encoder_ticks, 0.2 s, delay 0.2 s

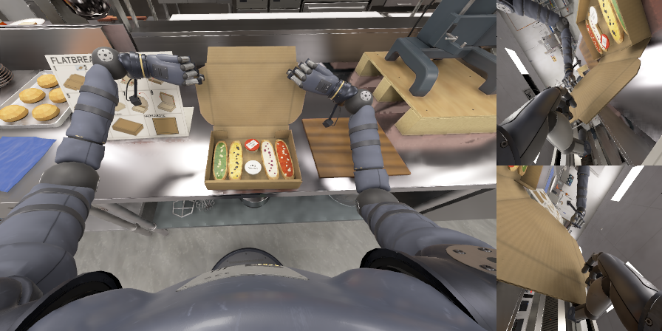R joints 33 24 -3 82 111 -55 -142, 687 -209 231, 94 35 -1, -33 88 35, 30, tips 16 15 107, 16 78 107, 6 44 74, -10 40 67, -21 39 60. L joints 57 30 -29 71 107 -70 -139, 692 129 241, 78 -56 -27, 59 80 6, 30, tips 16 -16 107, 16 -79 108, 6 -44 74, -10 -40 66, -22 -39 60. Torso joints 730. Base. Head -4 57. Camera 120 -5 538, 54 -4 -84, -7 -100 0
2424,2324,2019,2979,3315,1422,438,30,16,15,107,16,78,107,6,44,74,-10,40,67,-21,39,60,2697,2388,1720,2861,3265,1256,469,30,16,-16,107,16,-79,108,6,-44,74,-10,-40,66,-22,-39,60,730,0,0,2048,2002,2696

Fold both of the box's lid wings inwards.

2424,2325,2019,2980,3315,1423,439,30,16,16,107,15,78,107,6,44,75,-10,40,66,-21,39,59,2727,2349,1707,2784,3256,1247,445,30,16,-16,107,15,-78,108,6,-44,75,-10,-40,66,-21,-39,60,730,0,0,2048,2002,2696
